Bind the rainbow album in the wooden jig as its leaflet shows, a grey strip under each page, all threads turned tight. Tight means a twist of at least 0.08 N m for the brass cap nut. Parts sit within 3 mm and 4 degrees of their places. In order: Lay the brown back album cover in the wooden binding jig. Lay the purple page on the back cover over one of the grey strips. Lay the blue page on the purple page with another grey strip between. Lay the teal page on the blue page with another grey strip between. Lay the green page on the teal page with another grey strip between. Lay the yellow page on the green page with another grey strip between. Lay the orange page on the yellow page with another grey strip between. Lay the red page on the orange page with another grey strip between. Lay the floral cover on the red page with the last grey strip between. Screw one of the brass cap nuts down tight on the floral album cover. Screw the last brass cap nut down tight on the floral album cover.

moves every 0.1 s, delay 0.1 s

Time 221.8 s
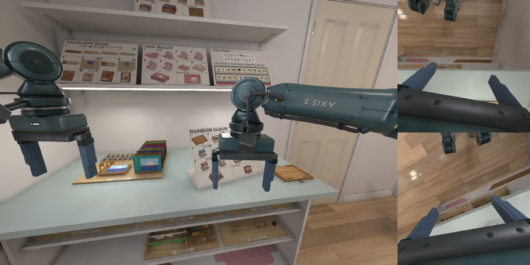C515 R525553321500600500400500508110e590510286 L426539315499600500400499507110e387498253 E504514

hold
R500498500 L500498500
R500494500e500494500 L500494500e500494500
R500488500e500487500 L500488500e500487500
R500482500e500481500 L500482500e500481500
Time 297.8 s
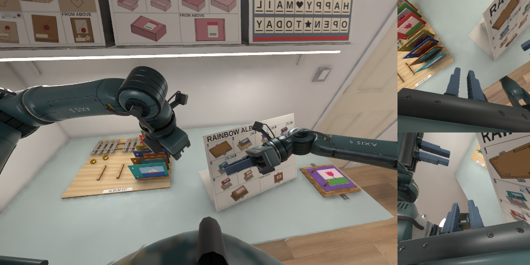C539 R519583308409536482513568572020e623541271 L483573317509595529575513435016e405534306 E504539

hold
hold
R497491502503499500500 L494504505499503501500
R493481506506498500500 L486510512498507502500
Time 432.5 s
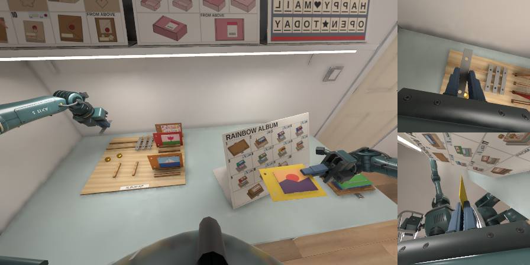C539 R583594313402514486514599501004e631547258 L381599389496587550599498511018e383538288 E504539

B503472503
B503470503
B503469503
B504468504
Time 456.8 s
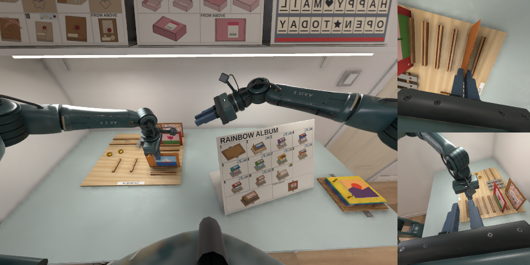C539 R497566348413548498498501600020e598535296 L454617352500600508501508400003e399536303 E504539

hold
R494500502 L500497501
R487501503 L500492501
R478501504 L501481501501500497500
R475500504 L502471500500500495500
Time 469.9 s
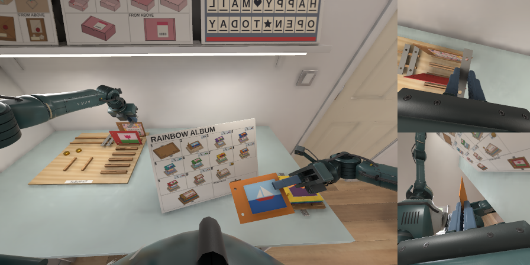C539 R555594302404523484516591538004e632545250 L412599401499587550600500501018e397536301 E504539

B501461500
B501462500
B501463500
B502464500
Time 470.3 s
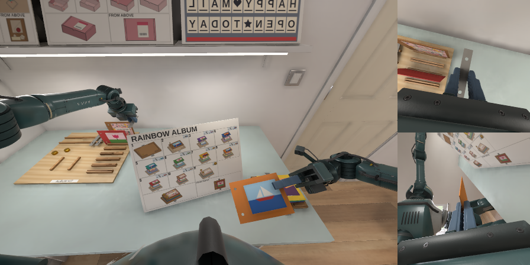C539 R555594302404523484516591538004e634545250 L412599401499587550600500501018e398536301 E504539

B502465501
B502467501
B501469500
B501471500
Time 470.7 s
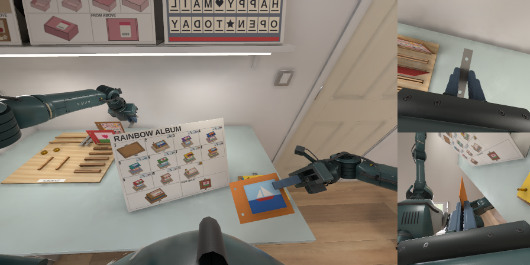C539 R555594302404523484516591538004e633545250 L412599401499587550600500501018e398536301 E504539

B501474500
B501476500
B501479500
B501481500
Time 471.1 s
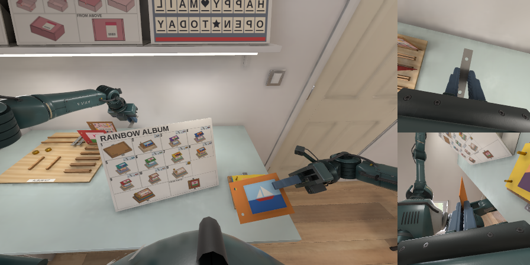C539 R555594302404523484516591538004e633545250 L412599401499587550600500501018e398536301 E504539

B501484500
B500487500
B500490500
B500493500
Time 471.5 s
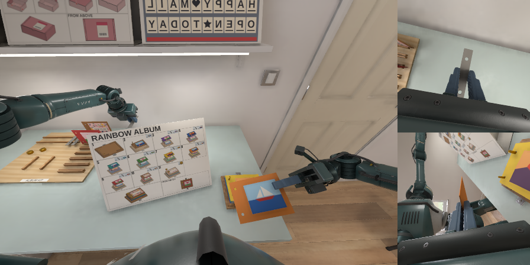C539 R555594302404523484516591538004e632545250 L412599401499587550600500501018e397536301 E504539

B500496500
hold
hold
L497495492
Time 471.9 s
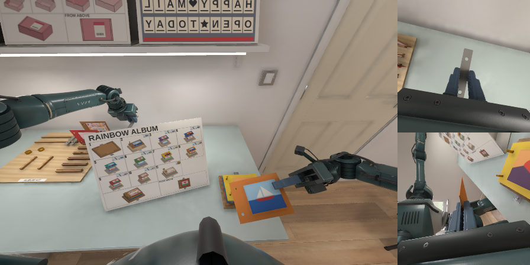C539 R555594302404523484516591538004e632545250 L412599401499587550600500501018e397536301 E504539

L494488483
L488479471
L485473461
L483469456
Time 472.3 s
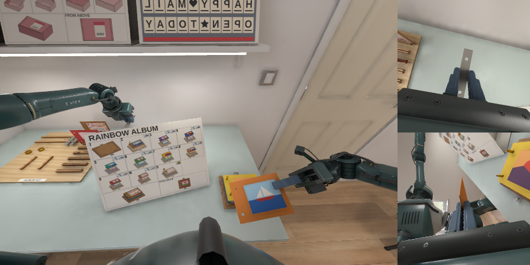C539 R555594302404523484516591538004e632545250 L408592392499586550600500501018e386531291 E504539

L483469455
L485468457
L489467460
L495465464
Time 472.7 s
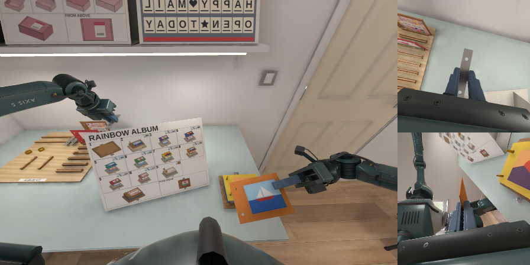C539 R555594302404523484516591538004e632545250 L402579373499586551600500502018e374530274 E504539

L502463468
L510461473
L517463477e499490493
L525470479
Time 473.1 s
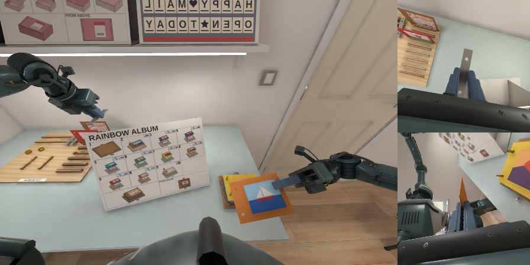C539 R555594302404523484516591538004e632545250 L403565362499586551600500502018e371529267 E504539

L533479481
L541490482
L547499483499500501500
L551505484
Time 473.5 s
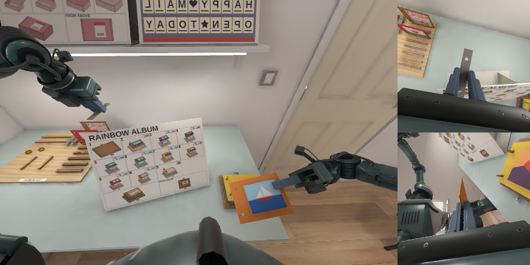C539 R555594302404523484516591538004e632545250 L419556352499587550600500502018e373524269 E504539

L552507484500500500500e514483519
L552508484
L553507483500500500500
L553508483
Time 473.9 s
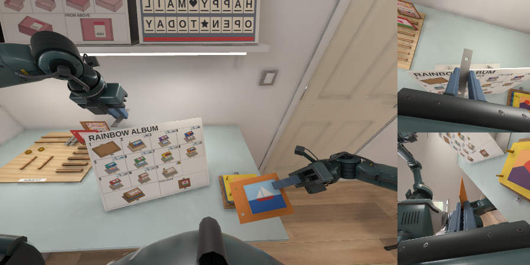C539 R555594302404523484516591538004e632545250 L441559345499587550600500502018e380517279 E504539

R501501501 L553508484500500500500e531480529
R507504505498501500500 L552509484e535480529
R515509511495501501500 L552510484e539482529
R525516520491502501500 L550515486500500500500
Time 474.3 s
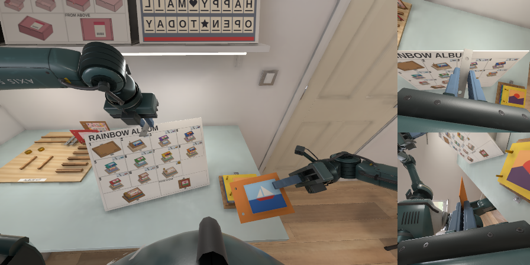C539 R557595304404523484516592536004e631546252 L464563338499587550600500502018e395509291 E504539

R533522528488503501500 L547521488
R538525532487504501500 L543528489
R539525531487504502500 L540534490
R537523529488504501500 L537537491
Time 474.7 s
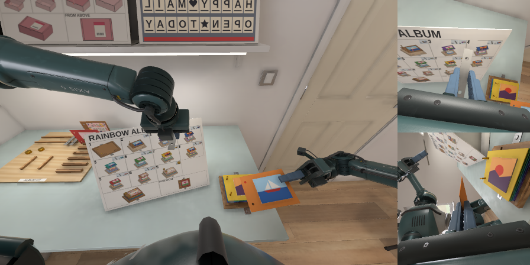C539 R571604315403518485515597519004e626552264 L484573333499587550600500502018e414508303 E504539

R534522528489503501500 L535537492e544511520
R527518523491503501500 L535537491501499500500e546514518
R519513517493502501500 L537539491e547520517
R512508510496501500500 L538540491e547525514
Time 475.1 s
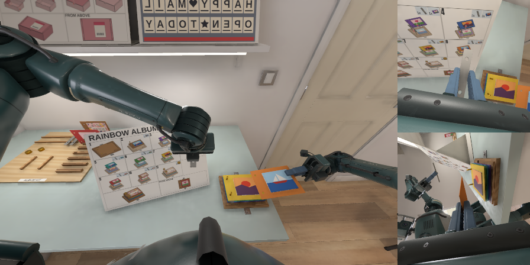C539 R585613326402514487514599503004e615563277 L500589329498587550600500503018e434515312 E504539

L538540491e546526510
L537540490e545528506
R500500500 L538540490e545529502
L535537492
